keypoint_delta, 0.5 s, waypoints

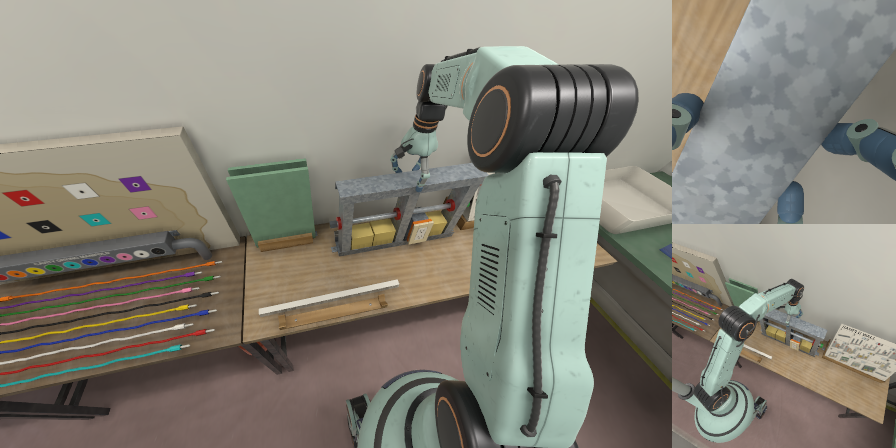R 225 455 577, 0 100 1, -21 -1 98, 68, tips 0 -62 146, 25 20 145, -25 20 145. Base. Head -12 50. Camera 759, 0 77 64, 100 0 0

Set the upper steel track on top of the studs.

R500500500510500453490501543t500494501i528511502m472511502 B500500500
